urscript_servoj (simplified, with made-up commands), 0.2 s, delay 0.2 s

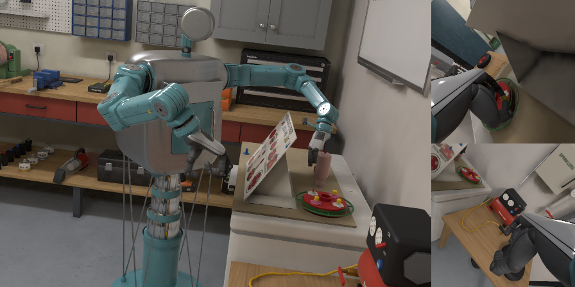R joints 82 44 -44 51 87 -88 -50, 601 -379 261, 0 0 -100, 61 79 0, 26, tips 16 18 107, 16 75 108, 6 44 74. L joints 107 69 -121 96 126 -45 -58, 461 327 123, -2 -1 -100, -43 90 0, 4, tips 18 -33 107, 18 -58 108, 7 -44 63. Torso joints 352. Base. Camera 1337 -1129 682, -66 69 -29, 70 71 10
right: servoj([1.4387, 0.7607, -0.7639, 0.8908, 1.5180, -1.5339, -0.8673])
right: rq_move(186)
right: set_thumb([0.016, 0.018, 0.107])
right: set_index([0.016, 0.075, 0.108])
right: set_middle([0.006, 0.044, 0.074])
left: servoj([1.8761, 1.2063, -2.1204, 1.6720, 2.2035, -0.7898, -1.0197])
left: rq_move(245)
left: set_thumb([0.018, -0.033, 0.107])
left: set_index([0.018, -0.058, 0.108])
left: set_middle([0.007, -0.044, 0.063])
set_torso([0.352])
set_base([0.000, 0.000, 0.0000])

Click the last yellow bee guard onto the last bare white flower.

right: servoj([1.4370, 0.7622, -0.7632, 0.8941, 1.5191, -1.5336, -0.8657])
right: set_thumb([0.016, 0.019, 0.107])
right: set_middle([0.007, 0.044, 0.074])
left: servoj([1.7018, 0.9507, -2.0451, 1.4610, 2.2564, -0.6811, -1.0367])
left: rq_move(255)
left: set_thumb([0.019, -0.041, 0.102])
left: set_index([0.020, -0.047, 0.103])
set_base([0.000, 0.000, 0.0003])
